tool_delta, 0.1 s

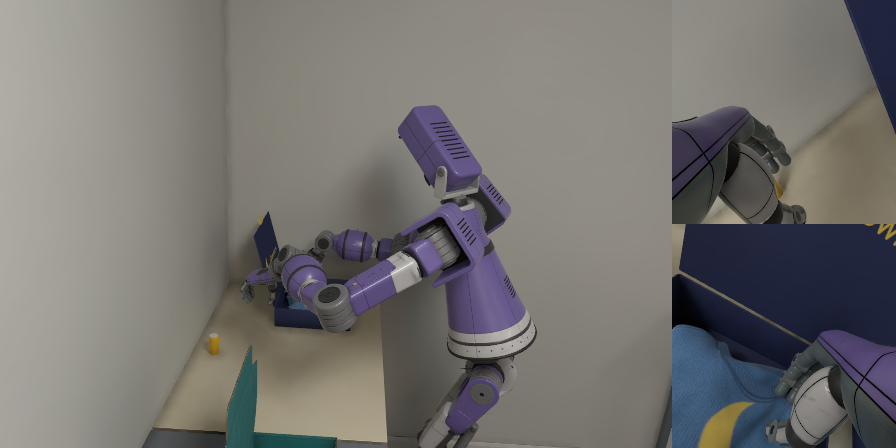R -85 954 1974, 14 99 -8, -98 15 16, 25, tips 15 27 124, 21 67 125, 4 67 125, -13 68 121. L -202 820 1650, -6 98 21, 94 12 -32, 44, tips 15 -17 124, 21 -76 125, 4 -77 125, -13 -77 122. Base. Camera 1008, 1 32 95, 100 -4 0

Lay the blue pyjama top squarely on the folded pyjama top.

R498504502500500500501t500500500i500501500m500501500r500500500 L490492503501500500501t500501500i500499500m500500500r500499500 B500500500
